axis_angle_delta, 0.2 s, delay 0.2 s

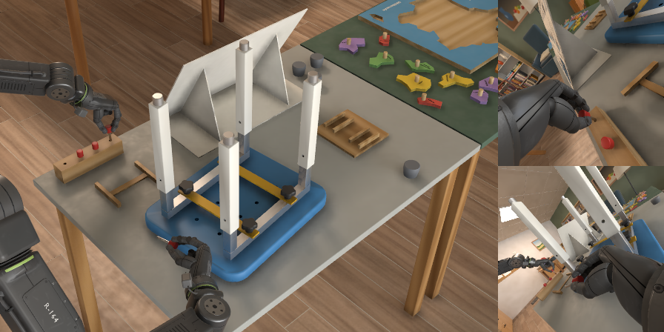R 412 -301 102, 13 99 -10, 99 -12 9, 7, tips 13 28 104, 20 45 105, 5 50 105, -9 36 47, -18 35 43. L 666 81 84, 1 0 -100, -93 38 -1, 8, tips 13 -27 104, 20 -46 105, 6 -49 105, -8 -33 52, -17 -33 47. Base. Camera -378 -938 1203, 65 38 -66, 51 -86 1

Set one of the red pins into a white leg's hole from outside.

right position: 0.2 1.5 0.6; rotation: -0.80 -0.59 0.00 20.5; gripper: 0.0; thumb: 0.0 1.2 -0.4; index: -0.2 -0.5 -0.2; middle: 0.0 -0.8 -0.4; ring: 0.0 -0.1 0.0; little: 0.0 0.0 0.0
left position: 0.0 0.0 3.7; rotation: -0.09 0.99 -0.04 0.1; gripper: 0.0; thumb: 0.1 -1.1 -0.3; index: -0.1 0.5 -0.2; middle: -0.1 0.7 -0.3; ring: 0.0 0.0 -0.3; little: 0.0 0.0 -0.3
